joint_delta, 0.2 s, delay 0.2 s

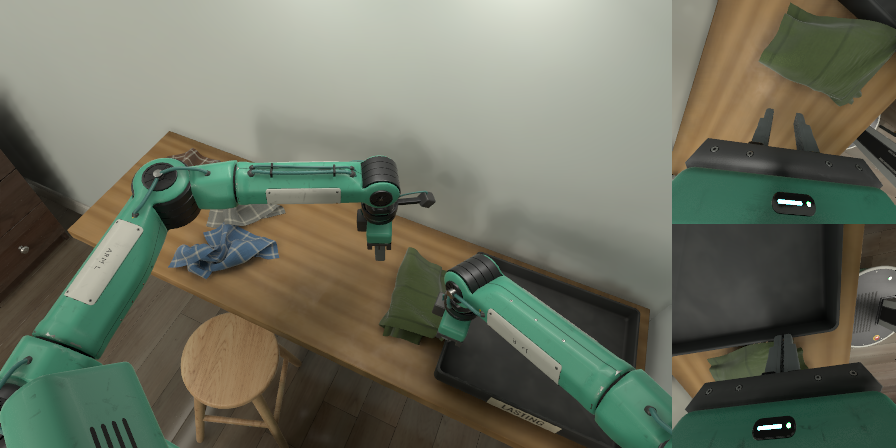R joints 114 43 -122 106 -78 71 -34, 570 -229 59, 0 -1 -100, -100 -2 0, 2. L joints 96 10 -93 73 97 -84 -7, 666 -35 105, 2 -9 -100, -93 -36 1, 31. Torso joints 575. Base. Camera 133 -191 927, 53 26 -80, 44 -90 0

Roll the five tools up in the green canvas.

R500500500500500500500499 L469398524357488535375500 B500500500
